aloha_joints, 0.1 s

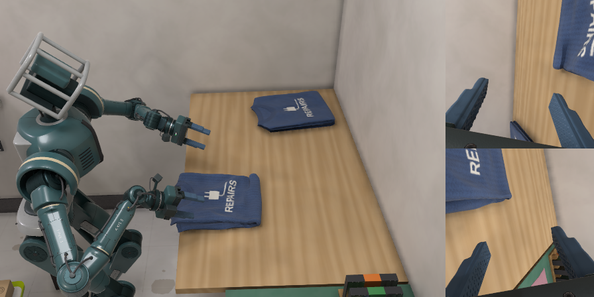R joints 36 58 -43 135 22 -65 150, 491 -191 969, 86 21 -46, 47 0 88, 71. L joints 41 46 -48 132 10 -69 139, 518 143 1003, 92 -21 -32, -29 18 -94, 71. Torso joints 347. Base. Camera 603 -1362 2079, -1 80 -60, 100 -1 -3
[0.723, 0.800, -0.830, 2.308, 0.167, -1.211, 2.432, 0.65, 0.623, 1.014, -0.746, 2.365, 0.384, -1.129, 2.620, 0.65, 0.347, 0.000, 0.000, 0.000]

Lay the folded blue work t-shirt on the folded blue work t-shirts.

[0.683, 0.810, -0.800, 2.338, 0.212, -1.318, 2.526, 0.65, 0.623, 1.014, -0.747, 2.365, 0.383, -1.130, 2.620, 0.65, 0.347, 0.000, 0.000, 0.000]
